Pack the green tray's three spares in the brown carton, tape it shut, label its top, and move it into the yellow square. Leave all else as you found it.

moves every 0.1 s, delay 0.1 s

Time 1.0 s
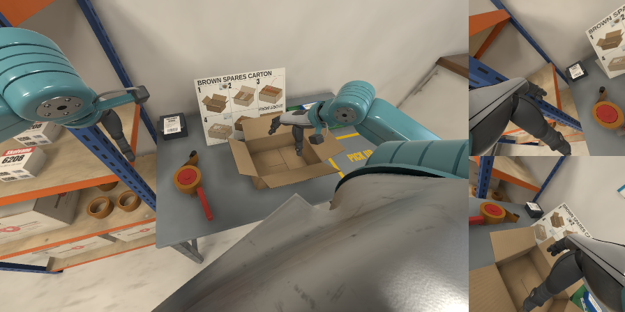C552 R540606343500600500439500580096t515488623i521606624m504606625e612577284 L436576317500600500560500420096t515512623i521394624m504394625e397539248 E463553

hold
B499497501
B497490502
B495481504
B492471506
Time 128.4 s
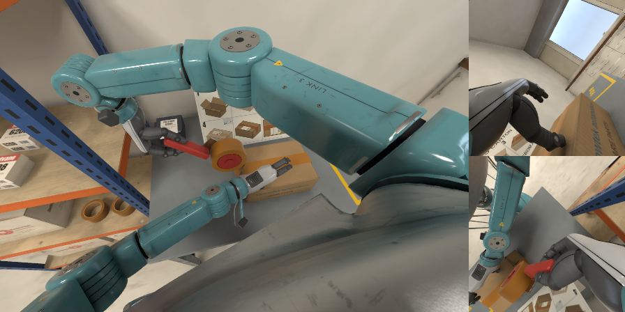C555 R463594322589542517460590486017t517530624i522562624m505563624e498542315 L534627318558565549437574476083t513501623i521403625m504402625e434601248 E471555

Lt502515497
Lt504516497
hold
Lt505515496
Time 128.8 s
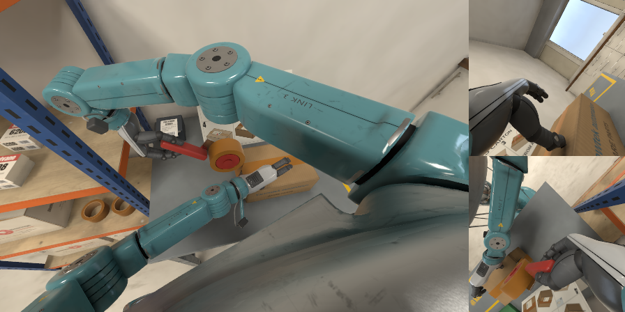C555 R462594322590539518463592487018t517531624i522563624m505564624e495543311 L534627318558565549437574477084t513502623i521403625m504402625e434601248 E471555

R504499502500500497500 Lt503515496
R505498502500500502500 Lt504515496
R505497502499500505500 Lt503515496
R504496503499500507500 Lt505515496
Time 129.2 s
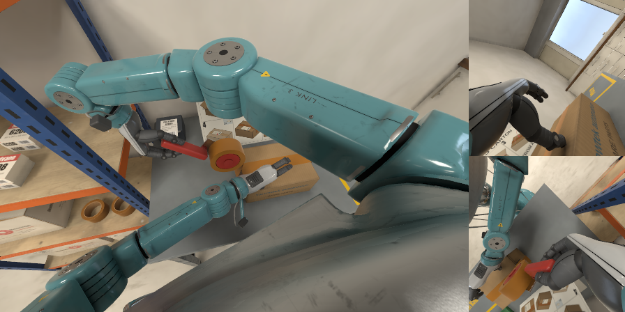C555 R462594322588544517458589486017t517531624i522562624m504563624e499542315 L534627318558565549437574476084t513501623i521403625m504402625e434601248 E471555

R502496504499500507500
R501497506499500505500
R500499506500500499500 Lt503515496
R500502503501500491500 Lt500515496
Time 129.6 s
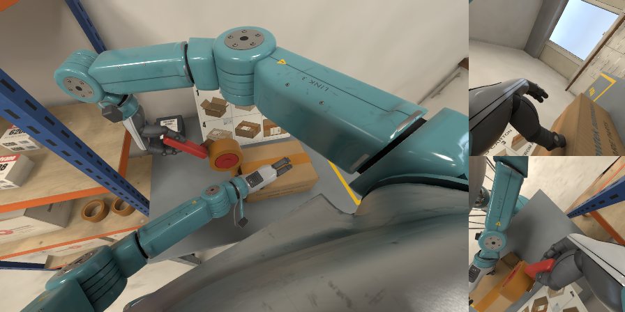C555 R463593324584552517450585485017t517531624i522562624m504563624e503541319 L534627318558565549437574476084t513501623i521403625m504402625e434601248 E471555

R500503500503500485500 Lt505515496
R501503500503500484500
R502503500503500487500
R504502501
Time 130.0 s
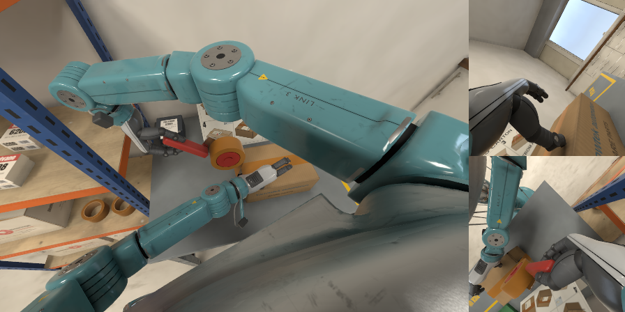C555 R462595324591537518465593487018t517531624i522564625m504565624e495544311 L534627319558565549437574477083t514501623i521403625m504402625e435601248 E471555

R505503501t501531487m500487496 Lt504516497
R506508501501500494500 Lt503515497
R506512501
R506513501 Lt504515496
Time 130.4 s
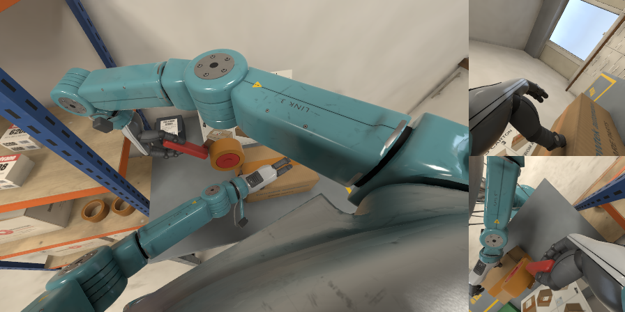C555 R462598324591537518465593487018t517531624i522564625m504565624e494546310 L534627318558565549437574476083t513501623i521403625m504402625e435601248 E471555

R506512501
R506512501
R506512501
R506513501502500493500
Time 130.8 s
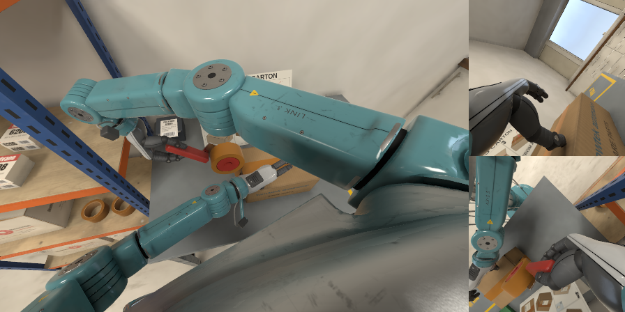C555 R462603324591537517465593487018t517531624i522564625m504565624e494549308 L534627318558565549437574477083t514501623i521403625m504402625e435601248 E471555

R510507502501500496500
R517495503500500502500
R522485505499500508500
R524482505498500510500
